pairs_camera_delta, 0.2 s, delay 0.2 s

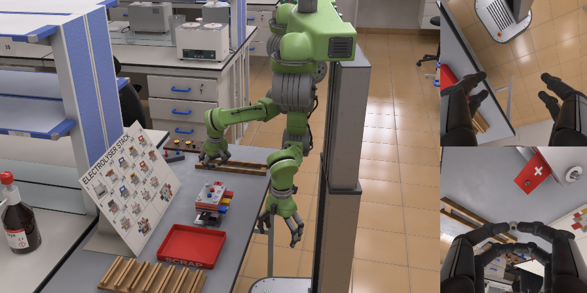R -23 67 1865, -4 65 76, -89 32 -32, 10, tips 18 -13 131, 18 13 131, -18 7 128, -18 -6 128. L 188 274 1469, 4 88 48, 79 27 -56, 93, tips 18 54 147, 18 -54 147, -18 -55 146, -18 55 147. Base. Camera 1076, -4 -88 -48

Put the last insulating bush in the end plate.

R: position x=+3 y=+43 z=-81 rotation rx=-6.3 ry=-23.5 rz=-10.6 grip=-10 thumb thumb_x=+0 thumb_y=+6 thumb_z=-3 index index_x=+0 index_y=-8 index_z=-4 middle middle_x=+0 middle_y=-2 middle_z=-1 ring ring_x=+0 ring_y=+2 ring_z=-1 | L: position x=+0 y=+0 z=+0 grip=+1 thumb thumb_x=+0 thumb_y=+0 thumb_z=+0 index index_x=+0 index_y=-1 index_z=+0 middle middle_x=+0 middle_y=-1 middle_z=+0 ring ring_x=+0 ring_y=+1 ring_z=+0 | base forward=+0 left=+0 turn_left=+0.0
